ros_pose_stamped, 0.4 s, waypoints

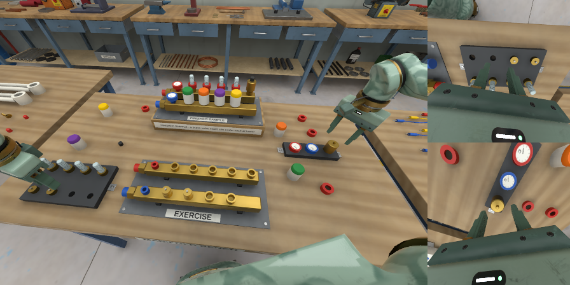R 393 -516 983, 0 1 -100, 94 35 0, 52. L 439 374 975, 0 1 -100, 50 87 0, 37. Base. Head -14 50. Camera 137 -18 1381, 62 -15 -77, -24 -97 0
right_pose: {position: {x: 0.3932, y: -0.5155, z: 0.9831}, orientation: {x: -0.570, y: -0.822, z: -0.004, w: 0.002}}
right_gripper: {position: 0.0524}
left_pose: {position: {x: 0.4388, y: 0.3739, z: 0.9748}, orientation: {x: -0.258, y: -0.966, z: -0.002, w: 0.001}}
left_gripper: {position: 0.0375}
base: {forward: 0.0000, left: 0.0000, turn_left: 0.000}
head: {pan: -0.241, tilt: 0.871}

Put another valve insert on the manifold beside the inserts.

right_pose: {position: {x: 0.3933, y: -0.5156, z: 0.9832}, orientation: {x: -0.570, y: -0.822, z: -0.003, w: 0.002}}
left_pose: {position: {x: 0.4517, y: 0.4148, z: 0.9453}, orientation: {x: -0.257, y: -0.966, z: -0.006, w: 0.000}}
base: {forward: 0.0000, left: 0.0001, turn_left: 0.000}
